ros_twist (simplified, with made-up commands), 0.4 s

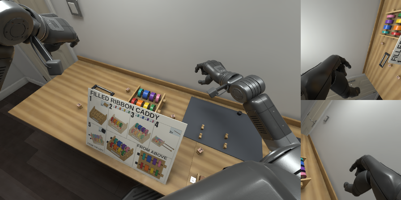R 441 -399 263, 57 0 -82, 82 0 57, 22, tips 15 21 124, 15 72 125, 6 43 74, -10 40 66, -21 39 59. L 533 99 442, 58 38 -72, -55 84 0, 42, tips 15 -8 124, 15 -86 125, 6 -44 75, -10 -40 66, -21 -39 60. Base. Head -20 50. Camera 65 -27 669, 60 -22 -77, -34 -94 0

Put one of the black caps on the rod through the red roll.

right_twist: {linear: {x: 0.000, y: 0.000, z: 0.000}, angular: {x: 0.00, y: 0.00, z: 0.00}}
right_gripper: {position: 0.021}
right_thumb: {thumb_x: 0.000, thumb_y: 0.000, thumb_z: 0.000}
right_index: {index_x: 0.000, index_y: 0.000, index_z: 0.000}
right_middle: {middle_x: 0.000, middle_y: 0.000, middle_z: 0.000}
right_ring: {ring_x: 0.000, ring_y: 0.000, ring_z: 0.000}
right_little: {little_x: 0.000, little_y: 0.000, little_z: 0.000}
left_twist: {linear: {x: -0.002, y: 0.002, z: 0.000}, angular: {x: 0.00, y: 0.00, z: 0.00}}
left_gripper: {position: 0.042}
left_thumb: {thumb_x: 0.000, thumb_y: 0.000, thumb_z: 0.000}
left_index: {index_x: 0.000, index_y: 0.000, index_z: 0.000}
left_middle: {middle_x: 0.000, middle_y: 0.000, middle_z: 0.000}
left_ring: {ring_x: 0.000, ring_y: 0.000, ring_z: 0.000}
left_little: {little_x: 0.000, little_y: 0.000, little_z: 0.000}
cmd_vel: {linear: {x: -0.005, y: -0.006}, angular: {z: -0.304}}
head: {pan: 0.00, tilt: 0.00}
